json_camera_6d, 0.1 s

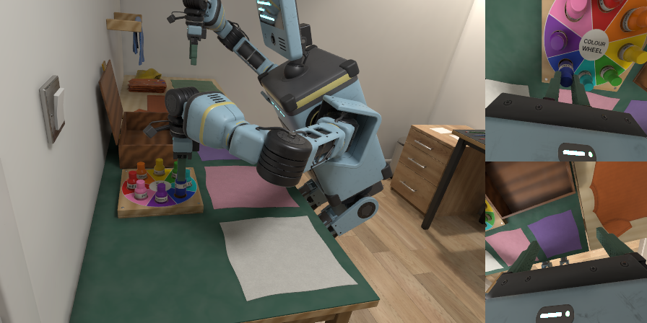R -191 -394 1260, -11 89 44, -19 -46 87, 110. L -171 35 916, -11 89 45, -18 -46 87, 21. Base. Camera 551, 11 -89 -44
{"right": {"position": [-0.191, -0.394, 1.260], "rotation": [-0.977, -0.011, -0.214, -0.185, -0.457, 0.870], "gripper": 0.110}, "left": {"position": [-0.171, 0.035, 0.916], "rotation": [-0.977, -0.014, -0.213, -0.183, -0.458, 0.870], "gripper": 0.021}, "base": [0.000, 0.000, 0.000]}

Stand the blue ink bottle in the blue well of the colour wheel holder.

{"right": {"position": [-0.191, -0.394, 1.260], "rotation": [-0.977, -0.011, -0.214, -0.185, -0.457, 0.870], "gripper": 0.110}, "left": {"position": [-0.172, 0.040, 0.916], "rotation": [-0.977, -0.013, -0.213, -0.183, -0.458, 0.870], "gripper": 0.015}, "base": [0.000, 0.000, 0.000]}
